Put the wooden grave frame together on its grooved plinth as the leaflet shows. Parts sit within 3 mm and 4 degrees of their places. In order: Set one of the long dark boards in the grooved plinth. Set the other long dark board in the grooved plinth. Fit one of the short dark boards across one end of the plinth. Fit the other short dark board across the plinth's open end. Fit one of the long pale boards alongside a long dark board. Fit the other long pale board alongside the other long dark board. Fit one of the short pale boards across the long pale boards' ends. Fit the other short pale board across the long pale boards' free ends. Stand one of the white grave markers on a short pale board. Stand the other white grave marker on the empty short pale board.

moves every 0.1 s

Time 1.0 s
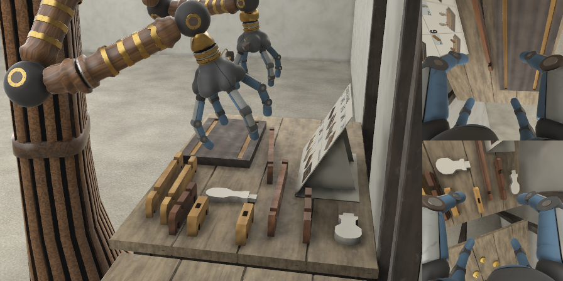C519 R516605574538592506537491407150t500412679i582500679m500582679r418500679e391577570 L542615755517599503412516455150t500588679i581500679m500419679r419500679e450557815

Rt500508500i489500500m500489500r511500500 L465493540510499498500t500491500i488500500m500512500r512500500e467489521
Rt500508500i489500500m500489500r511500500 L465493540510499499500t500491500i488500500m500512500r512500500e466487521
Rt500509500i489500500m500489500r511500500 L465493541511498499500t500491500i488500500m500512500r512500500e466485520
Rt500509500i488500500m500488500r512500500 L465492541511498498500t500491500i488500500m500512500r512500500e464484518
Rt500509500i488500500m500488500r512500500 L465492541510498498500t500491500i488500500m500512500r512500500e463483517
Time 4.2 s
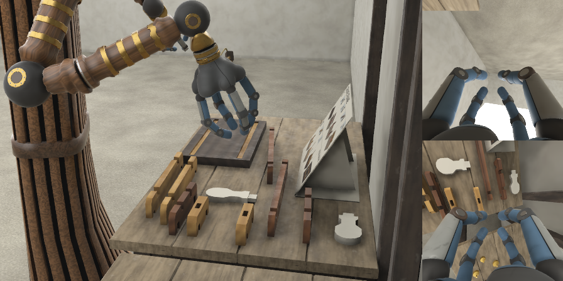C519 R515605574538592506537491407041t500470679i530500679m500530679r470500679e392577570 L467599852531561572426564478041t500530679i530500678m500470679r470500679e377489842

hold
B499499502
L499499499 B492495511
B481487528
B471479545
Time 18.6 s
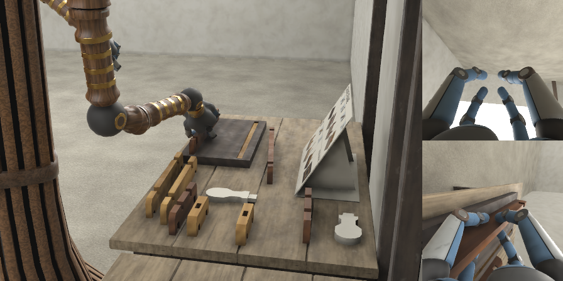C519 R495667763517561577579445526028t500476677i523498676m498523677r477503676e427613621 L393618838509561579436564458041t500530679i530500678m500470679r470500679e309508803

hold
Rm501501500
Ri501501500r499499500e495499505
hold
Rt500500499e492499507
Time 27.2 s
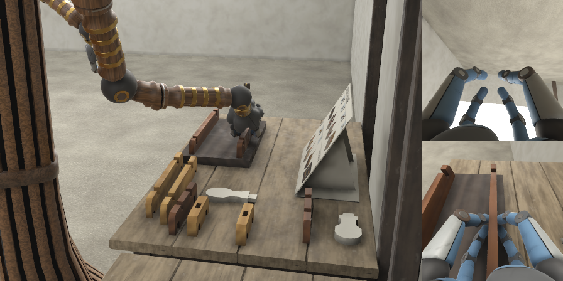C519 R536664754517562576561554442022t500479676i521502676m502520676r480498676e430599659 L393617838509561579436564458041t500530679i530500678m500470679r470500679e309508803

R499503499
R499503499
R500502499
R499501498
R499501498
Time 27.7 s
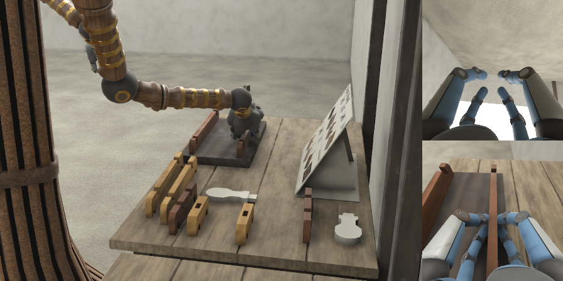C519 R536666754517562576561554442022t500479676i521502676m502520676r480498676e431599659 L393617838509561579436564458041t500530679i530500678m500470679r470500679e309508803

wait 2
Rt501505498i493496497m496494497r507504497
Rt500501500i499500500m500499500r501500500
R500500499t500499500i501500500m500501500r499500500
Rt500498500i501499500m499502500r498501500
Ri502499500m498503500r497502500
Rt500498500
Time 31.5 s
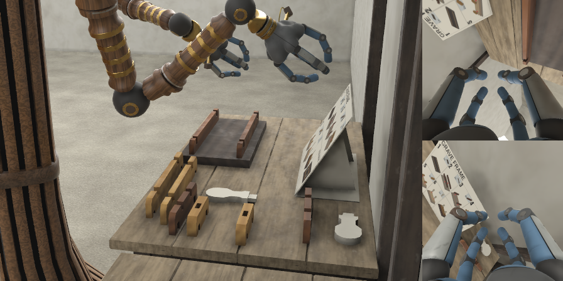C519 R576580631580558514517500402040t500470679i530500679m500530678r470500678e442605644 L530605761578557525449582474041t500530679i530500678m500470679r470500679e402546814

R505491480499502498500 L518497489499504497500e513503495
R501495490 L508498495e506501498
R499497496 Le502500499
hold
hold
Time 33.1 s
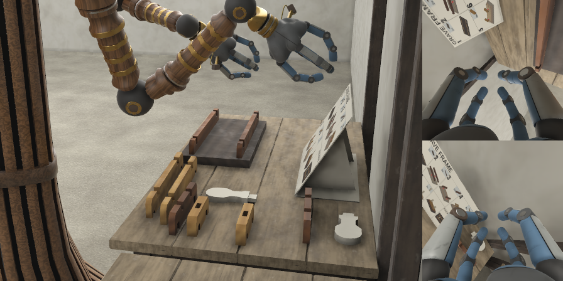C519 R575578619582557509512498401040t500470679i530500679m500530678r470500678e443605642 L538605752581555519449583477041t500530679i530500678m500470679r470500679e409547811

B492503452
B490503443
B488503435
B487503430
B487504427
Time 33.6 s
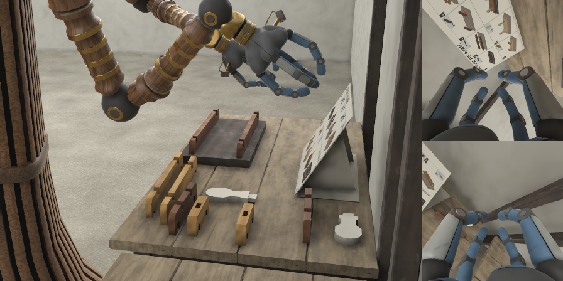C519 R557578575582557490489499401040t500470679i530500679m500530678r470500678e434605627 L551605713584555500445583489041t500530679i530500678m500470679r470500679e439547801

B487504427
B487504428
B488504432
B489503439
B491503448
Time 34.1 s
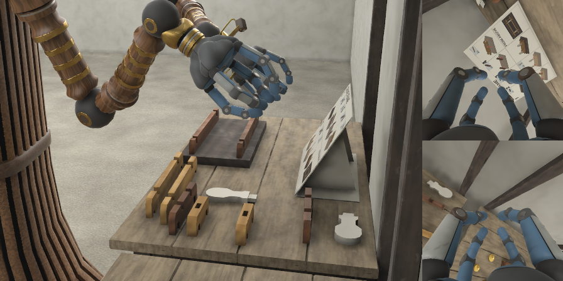C519 R527578534577557471465499406040t500470679i530500679m500530678r470500678e419605614 L554604669581555480444583502041t500530679i530500678m500470679r470500679e470547780

B493502458
B495501469
B497501481
hold
hold
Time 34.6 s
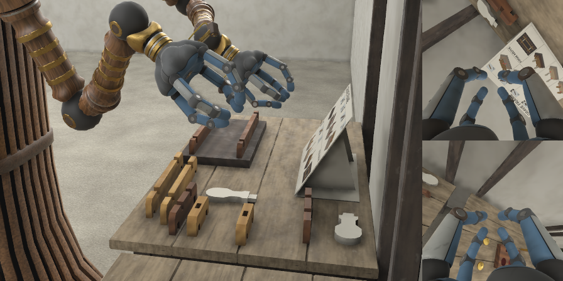C519 R508578516573557462454499411040t500470679i530500679m500530678r470500678e412605610 L552604647578555470445583509041t500530679i530500678m500470679r470500679e480547769

B500500500
R498502499e502502500 L498502499e501503499
R498509499e502509500 L498509499e501510498
R498518499e501517500 L498517499e501518498
R499524499e498522500 L499522499e500523498
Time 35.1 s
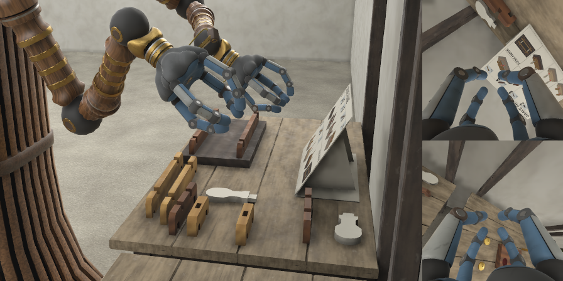C519 R508581517573557461454499411040t500470679i530500679m500530678r470500678e412609610 L552608647578555470445583509041t500530679i530500678m500470679r470500679e480551769

R499525499e497522499 L500524499e500524498
R498523499e498521499 L499522500e500523498
R498520499e501520500 L498519500e501521499
R498518500e505518501 L498517499e502519499
R498513500e510516503 L499512499e504516499
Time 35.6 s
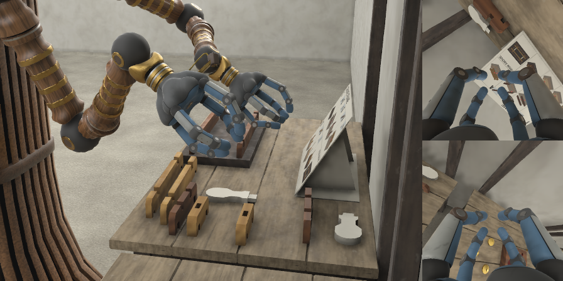C519 R508595517573556461454499411040t500470679i530500679m500530678r470500678e410621610 L552622647578555470445583509041t500530679i530500678m500470679r470500679e480564769

R499506499e509508503 L499505499
hold
hold
hold
hold
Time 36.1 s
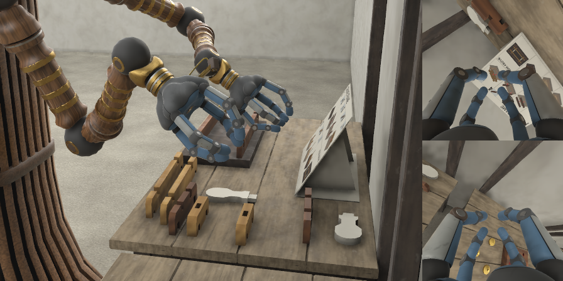C519 R508596517573556461454499411040t500470679i530500679m500530678r470500678e412623610 L552623647578555470445583509041t500530679i530500678m500470679r470500679e480566770

L491498494502502502500
L482496487505505503500
L472493479507509501500e516484490
L464492475509512500500e519481486
L460494474510514499500e519482485
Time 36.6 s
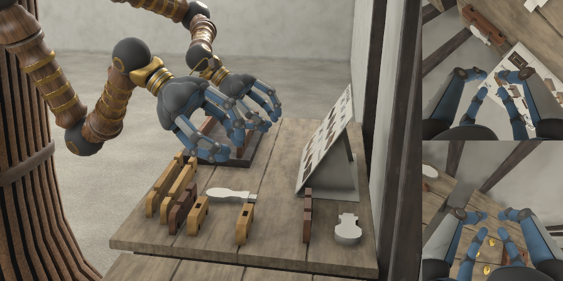C519 R508596517573557461454499411040t500470679i530500679m500530678r470500678e412623610 L541621640573560466446580525041t500530679i530500678m500470679r470500679e486559766

L460497474510515499500e518484483
L459503475510513503500e520484479
L459508475510512507500e523481471
L461511476511511511500
L463513477511509513500
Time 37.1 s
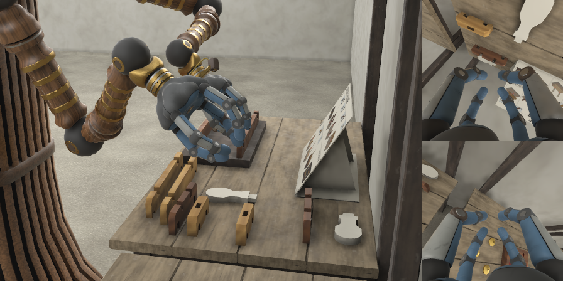C519 R508596517573557461454499411040t500470679i530500679m500530678r470500678e412623610 L520623628561569461450571550041t500530679i530500678m500470679r470500679e497550752

L464513478511508514500
L465514479511507514500
R498499500 L466516480511507514500e516491461
L467518480511507514500e514493460
L469520480511507514500e511497460
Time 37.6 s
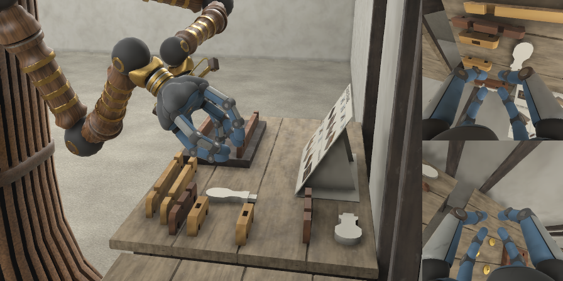C519 R508596517573557461454499411040t500470679i530500679m500530678r470500678e412623610 L498634616533591473445542572041t500530679i530500678m500470679r470500679e505546731

L470522481511506514500
L473526482511506514500
L476531483512506514500
L480535485512504513500e499515457
L484535487510503511500e497515462
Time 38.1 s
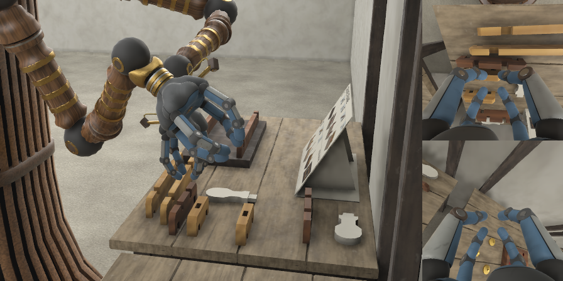C519 R508596516573557461454499411040t500470679i530500679m500530678r470500678e412623610 L482650607507600494446509584041t500530679i530500678m500470679r470500679e507551707

L491528492506502507500
L495519497503501503500
L498509500
L499502501
hold
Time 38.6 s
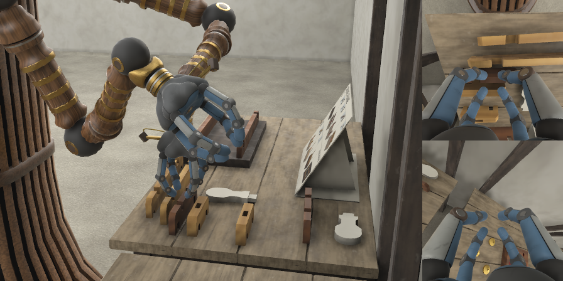C519 R508596516573557461454499411040t500470679i530500679m500530678r470500678e412623610 L480660605500600500448500585041t500530679i530500678m500470679r470500679e505556700

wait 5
L499500501
hold
L500499501
hold
L499503501
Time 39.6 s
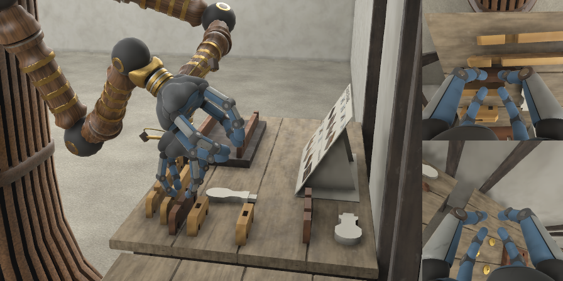C519 R508596516573557461454499411040t500470679i530500679m500530678r470500678e412623610 L480660605500600500448500585041t500530679i530500678m500470679r470500679e505556700

L499510500
L499513500
L499512501
L499509501t500494499i495500500m500505500r505500500
L499505500t500488499i490500500m500510500r511500500
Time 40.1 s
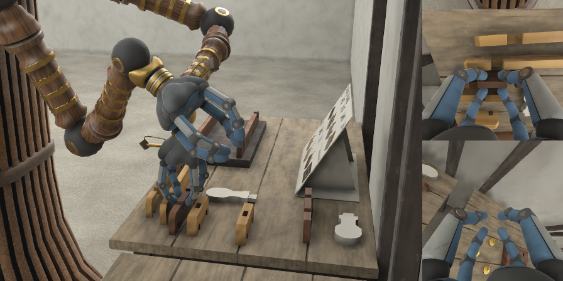C519 R508596516573557461454499411040t500470679i530500679m500530678r470500678e412623610 L480666605500600500448500585040t500529679i529500678m500470679r470500679e504560700

Lt500488500i489500500m500512500r512500500
Lt500498500i498500500m500503500r503500500
Lt500498497i495500496m501506495r506501495
Lt500493493i488499491m502514490r514502490
Lt500489492i483498489m502518488r518503488
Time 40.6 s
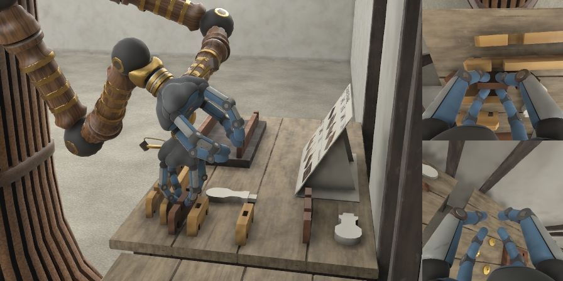C519 R508596516573557461454499411040t500470679i530500679m500530678r470500678e412623610 L480667605500600500448500585026t500523678i522501677m499478677r477498678e504560700

L500494502i485497491m502515491r515503491
L500485505i487495493m503513493r514505492e504489505
L502477515500499500500t500491495i488495494m504512494r513507493
L505474530500497500500i488494494m505512494
L508473542500496500500r513508493e504481544
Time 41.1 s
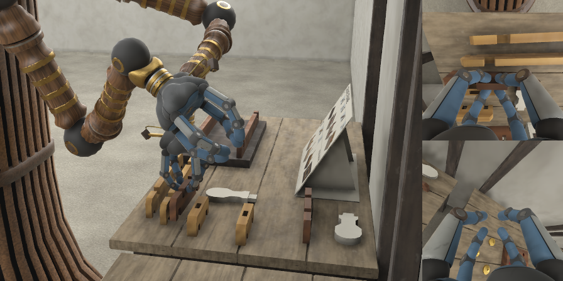C519 R508596516573557461454499411040t500470679i530500679m500530678r470500678e412623610 L482658612500600500446500584022t500521676i520503676m498479676r479497676e506554708

L509475547500495500500e501481549
L509479550500493501500i488493493m506512494r513509493e497483552
L509483551500492501500e493485553
L509486552501491500500r513510493e490485551
L509488552501490500500e486486551
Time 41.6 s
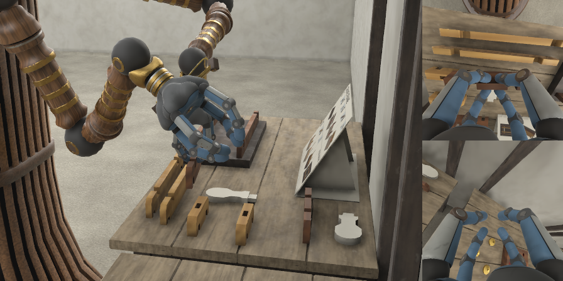C519 R508596517573557461454499411040t500470679i530500679m500530678r470500678e412623610 L488647639500600499435501576022t500521676i520502676m498479676r479497676e504545737

L509489552501490500500i488492494m507512494r513511493e482488553
L509490552501489500500e480486551
L509491552501489501500t500490495m508511494r513512493e477485550
L510491553501489501500e474485547
L509492553501489500500i488491493r513513492e471485546
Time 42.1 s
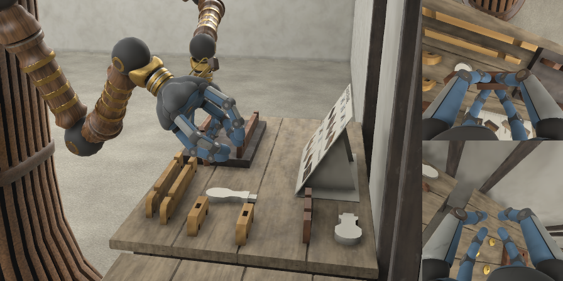C519 R508596517573557461454499411040t500470679i530500679m500530678r470500678e412623610 L494642669500600499421500561023t500522677i520502676m498480676r479498676e492537767

L509493552501488500500e469485544
L508493552500488500500e467485539
L509493552501488500500i488490493m509511494e466486537
L509493552501488500500e465486534
L510493552501488500500e465485531
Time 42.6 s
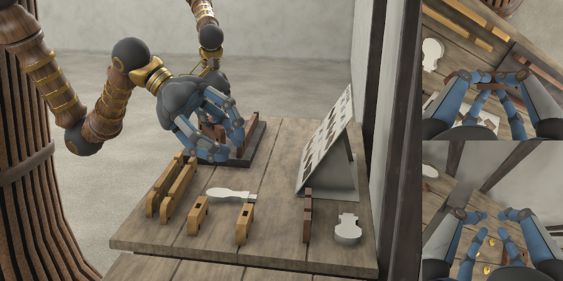C519 R508596517573557461454499411040t500470679i530500679m500530678r470500678e412623610 L501639698500600500409500541023t500522677i520502676m498480676r479498676e473529791

L510493552501488500500t499489494i488489493m510511494e464486529
L510493551501488500500e466488524
Re501499501 L509494551500487500500e466488521
L509495552500487499500e467488519
L510495553501487499500t499489494i488489493m511511494e469491516
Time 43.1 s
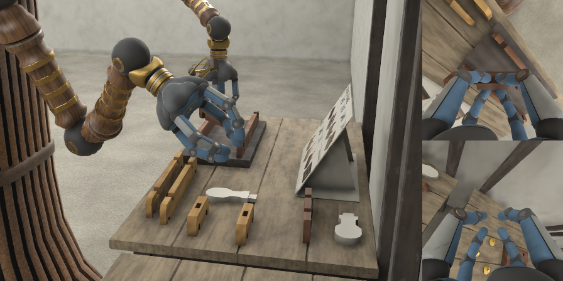C519 R508596517573557461454499411040t500470679i530500679m500530678r470500678e412623610 L507636725500600499402500520023t500522677i520502676m498480676r479498676e452521805

L510495552501487500500e471493514
L510496552501486500500e475494511
L511496552501486500500e478495509
L511496552501486500500t499489494i488488493m512511494e481498507
L510497552500486500500e482501506
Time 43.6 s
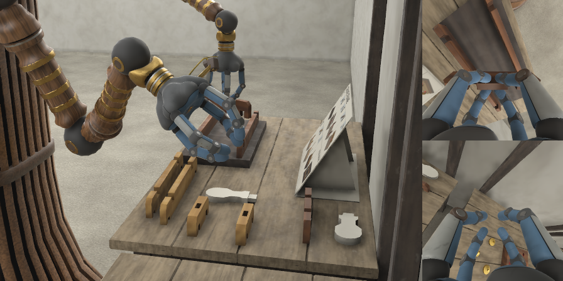C519 R508596517573557461454499411040t500470679i530500679m500530678r470500678e412623610 L515635758500600500400500491023t500522677i520502676m498479676r479498676e438519812

Re502500501 L510498552500486499500e485501505
L510500552501485499500e490503503
L510503552501485500500e494506502
L510507551501485500500e496512501
L510511548501484499500e500513500
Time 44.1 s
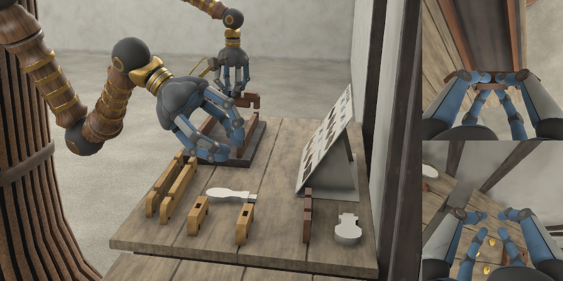C519 R508596517573557461454499411040t500470679i530500679m500530678r470500678e413623610 L522636787499600499407499463023t500522677i520502676m498479676r479498676e432521814

L509515544501485499500e502514499
L507515532501489499500
L503515517501494499500t499489494
L500512505t499489494
L499504500501499500500t499489494
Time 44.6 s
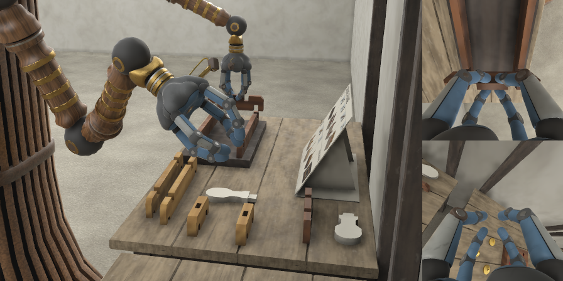C519 R508596517573557461454499411040t500470679i530500679m500530678r470500678e412623610 L526645802500600499415500447023t500522677i520502676m498479676r479498676e432528814

Lt499489494
Lt499489494
Lt499489494
L499498499t499489494
Lt499489494
L499497498t499488494
Lt499488494
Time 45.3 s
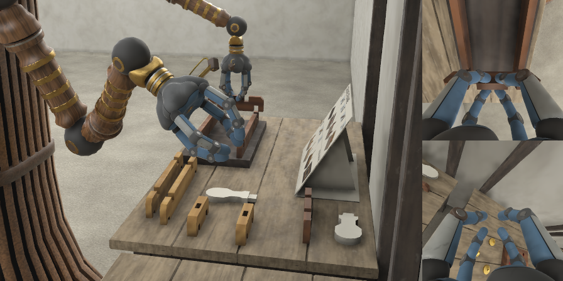C519 R508596517573557461454499411040t500470679i530500679m500530678r470500678e412623610 L526645802500600500415500447023t500521677i520502676m498479676r479498676e433528813

Lt499489494
Lt499489493
Lt499489493
Lt499489493
L498500498t499489494
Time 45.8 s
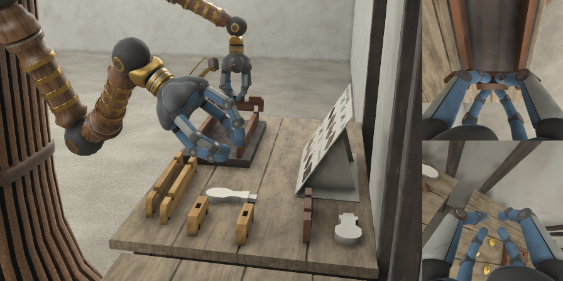C519 R508596517573557461454499411040t500470679i530500679m500530678r470500678e412623610 L526645802500600500415500447023t500521676i520502676m498479676r479498676e433528813

L497501498499499501500t499489494
L497503499t499489494
L498503499t499489494
L499503499t499489494
L499503500t498489494
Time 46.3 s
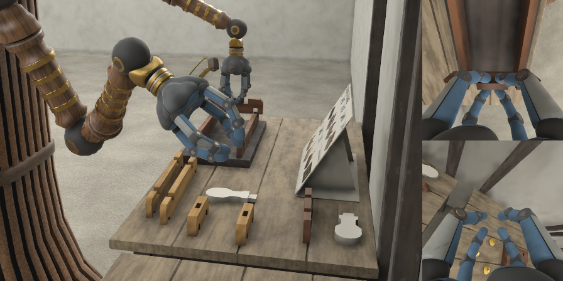C519 R508596517573557461454499411040t500470679i530500679m500530678r470500678e412623610 L525648801499600499416498446023t500521676i520502676m498479676r479498676e433530813

L499504500t498489494
L499504499t498489494
L499504499t498488494
L499503499t498488494e506503498
L499503499t498488494e506503498
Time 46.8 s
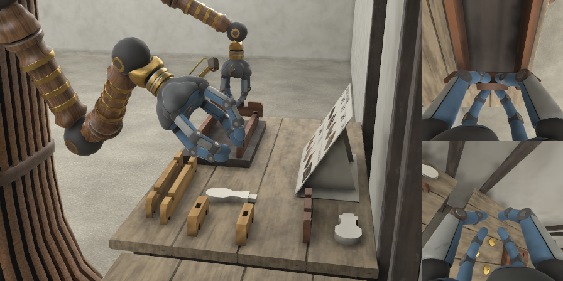C519 R508596517573557461454499411040t500470679i530500679m500530678r470500678e412623610 L526651801499600499416498446023t500521677i520502676m498479676r479498676e434532813

L498504499t498488493e503503499
L498505499t498488493
L499503500t498488493
L499503500t498488493
L499504499t498488493
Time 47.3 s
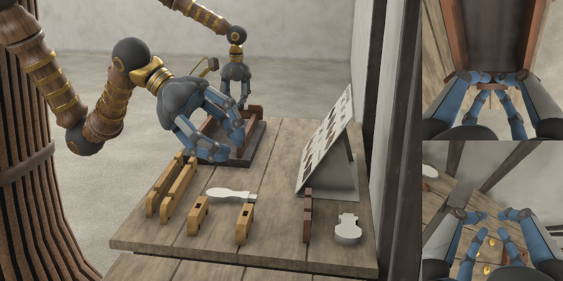C519 R508596517573557461454499411040t500470679i530500679m500530678r470500678e413623610 L525654802499600499416498446022t500521677i520501676m498479676r479498676e434534812

L499503499t498488493m513512493
L499503499t498488493
L499504499t498488493
L499504499t498488493
L499503499t498488493
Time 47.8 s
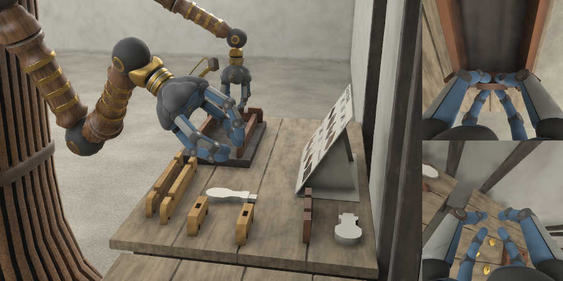C519 R508596517573557461454499411040t500470679i530500679m500530678r470500678e413623610 L525657802499600499416498446022t500521677i520501676m498479676r479498676e435536812

L499503499t498488493
L499504499t498488493
L499504499t498488493
L499504499t498488493
L499503499t498488493
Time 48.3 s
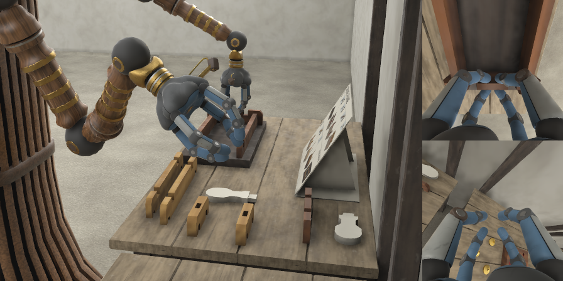C519 R508596517573557461454499411040t500470679i530500679m500530678r470500678e413623610 L525660802499600499416499446022t500521677i520501676m498479676r479498676e435538811

L499498499t498488493
Lt498488493
Lt498488493
Lt498488493
Lt498488493
Lt498488493
L499499499t498490494i489494494m507511494r512507494
Lt499495498i495496498m504505498r505504498
L499498499t500501500i501500500m501500500r500501500
Lm501499500r499501500
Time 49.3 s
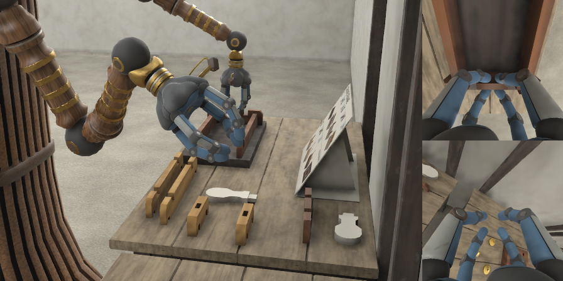C519 R508596517573557461454499411040t500470679i530500679m500530678r470500678e413623610 L526659801499600499416499446025t500522677i521502676m497478677r478497677e435538812

Lt500502500i502499500m501498500r498501500
Lt500502500i502499500m501498500r498501500
Li502499500m501498500
Li502499500
Lm501499499r499501499
Lm501499500
L498498500m501500500
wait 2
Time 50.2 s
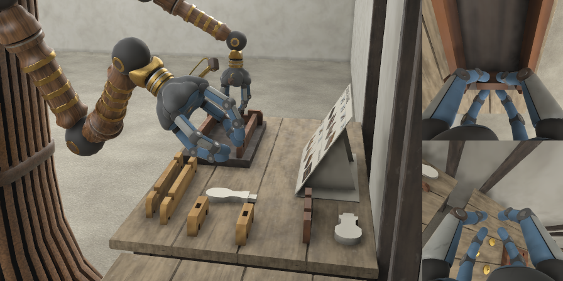C519 R508596517573557461454499411040t500470679i530500679m500530678r470500678e413623610 L525659802499600499416499446030t500525677i524501676m498475676r475498676e435538812

L500490497500500499500
L501480492501500498500
L504475478503500493500
L507475464505499489500r501500501e493483504
L509479456504499487500t500502500i502500500m501499500r500501501e494487503
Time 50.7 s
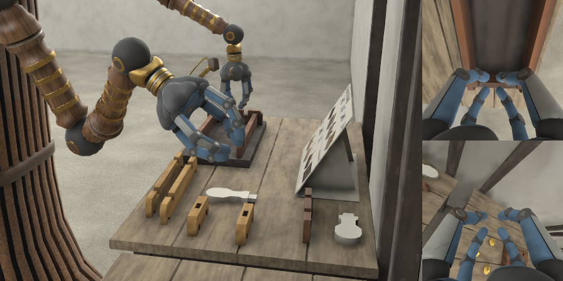C519 R508596517573556461454499411040t500470679i530500679m500530678r470500678e413623610 L528650793509600503417509446030t500525677i524501676m498475677r474498676e431531814

L511484451503499486500t500503501i503499502m501497502r498501502
L511489450501499485500t500504502i504499502m501496502r497501502
L510492449499499485500i504499502m501496502r497501502
L509495449498499485500t500502501r497501501e495526498
L508497448498499485500e498532495
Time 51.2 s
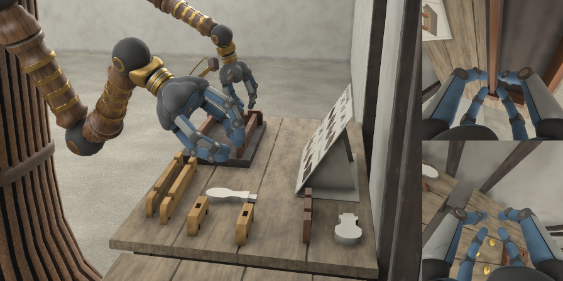C519 R508596517573557461454499411040t500470679i530500679m500530678r470500678e413623610 L534644765536593505424532444038t500529679i529500678m500471679r471500679e428537814

L508498447497499485500t500501500e496540493
L509498447497499485500e496546490
L509499448497499486500e498549486
L509500449497499486500e498551483
L508500448497500487500e501549480
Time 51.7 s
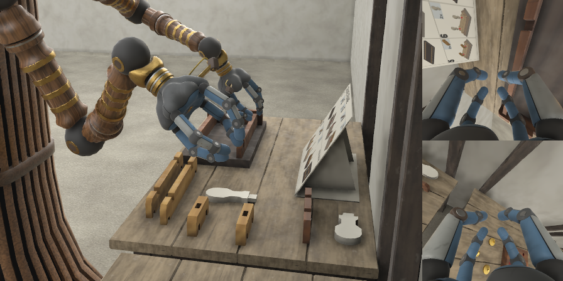C519 R508596517573557461454499411040t500470679i530500679m500530678r470500678e413623610 L540643736559581501436547440040t500530679i529500679m500471679r470500679e427562807

L508500448497500489500e506545477
L509500448496500491500e512540475
L510500448496500493500e516535475
L510499449496501496500e521530474
L510499449495501498500e524525474
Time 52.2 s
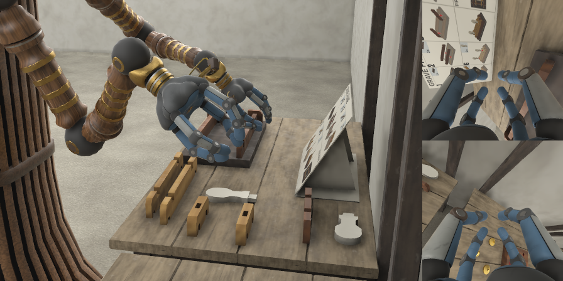C519 R508596517573557461454499411040t500470679i530500679m500530678r470500678e413623610 L545643707569572494442551436040t500530679i529500679m500471679r470500679e434583794

L510500449495501500500e528520473
L509500448495502502500e532515472
L510499449495503504500e535510472
L510498449495503507500e537506472
L510499449494504509500e540501470
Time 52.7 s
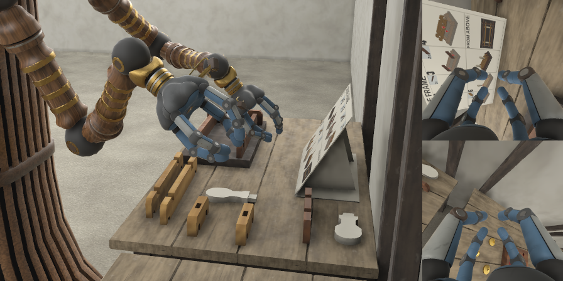C519 R508596517573557461454499411040t500470679i530500679m500530678r470500678e413623610 L551644678564576485437540434040t500530679i529500679m500471679r470500679e452590778

L511499448493504511500e541496470
L511499449493504513500e542493468
L511499449494505513500e541491466
L511499450494505513500e539490464
L512499450494505514500e537489462
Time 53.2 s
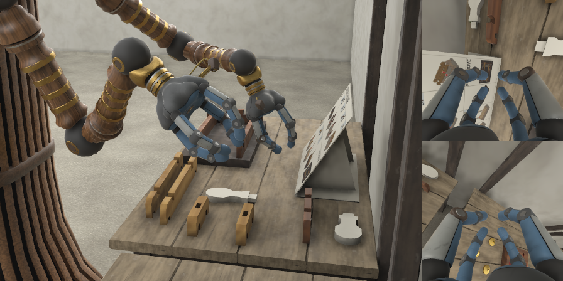C519 R508596517573557461454498411040t500470679i530500679m500530678r470500678e412623610 L555645652544586473426518436040t500530679i529500679m500471679r470500679e474586759

L512501450494505514500e535489458
L512502449494505514500e532489455
L512503449494505513500e530489452
L512505450495505513500e528488448
L512509451496505512500e525488442
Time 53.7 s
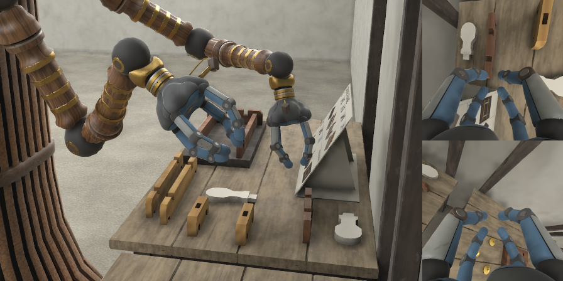C519 R508596517573557461454499411040t500470679i530500679m500530678r470500678e412623610 L561647620513591461419488443040t500530679i529500679m500471679r470500679e491580732

L511512453497505512500e521488437
L510513458498504510500e516489438
L509513464499503508500e510489440
L506514476500502505500e505492452
L502513487500501502500e501496469
